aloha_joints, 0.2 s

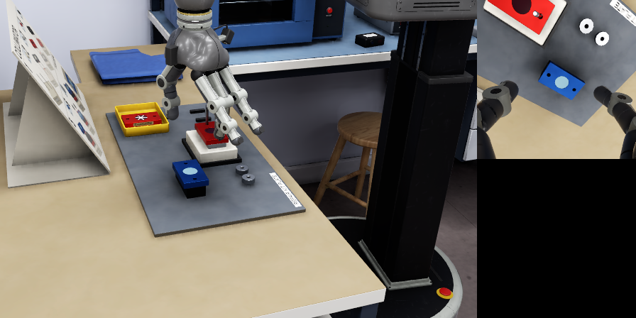R joints -28 53 13 77 -29 61 -99, 593 387 976, -1 0 -100, -60 80 1, 97, tips 0 -61 176, 30 123 159, 0 59 178, -30 125 156. Torso joints 884. Camera 765 1437 1458, -21 -86 -47, -97 22 3
[-0.485, 0.933, 0.226, 1.338, -0.508, 1.058, -1.733, 0.64, 0.000, -0.061, 0.176, 0.030, 0.123, 0.159, 0.000, 0.059, 0.178, -0.030, 0.125, 0.156, 0.884]

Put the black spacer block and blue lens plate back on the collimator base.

[-0.555, 1.012, 0.154, 1.235, -0.446, 1.059, -1.432, 0.65, 0.000, -0.062, 0.176, 0.030, 0.125, 0.157, 0.000, 0.060, 0.178, -0.030, 0.126, 0.156, 0.884]
